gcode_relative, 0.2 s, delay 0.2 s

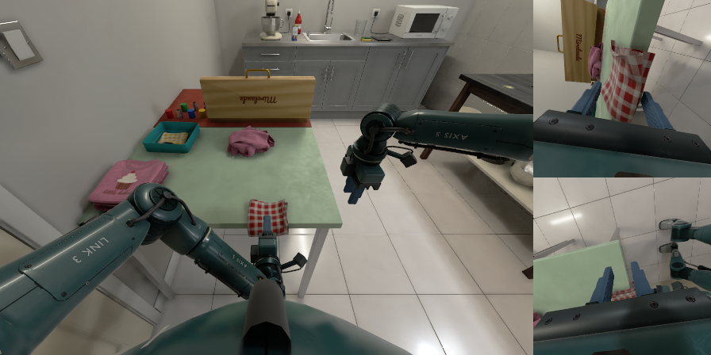R 482 -224 942, 0 1 -100, -100 0 0, 30. L 468 -2 799, 97 1 -24, -24 0 -97, 68. Base. Head 0 43. Camera 112 0 1348, 73 0 -68, 0 -100 0

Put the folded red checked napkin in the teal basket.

T2 G91 G1 X0.5 Y0.3 Z2.1 A0.0 B0.0 C0.0 S55.7
